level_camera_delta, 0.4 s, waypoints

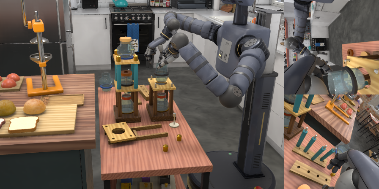R 74 497 1804, 0 100 0, -98 0 -17, 35, tips 15 22 124, 24 72 125, 6 72 125, -10 40 66, -21 39 60. L 99 441 1519, -61 71 34, -48 1 -88, 34, tips 15 -13 124, 15 -79 126, 6 -45 63, -10 -43 56, -22 -42 51. Base. Camera 699, 0 36 93, 100 0 0

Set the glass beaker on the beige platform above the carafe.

R500500500500500500501t499501500i500500500m500499500r500500500l500501500 L499521500499500501484t500487499i501512499m500500500r500501500l501500500
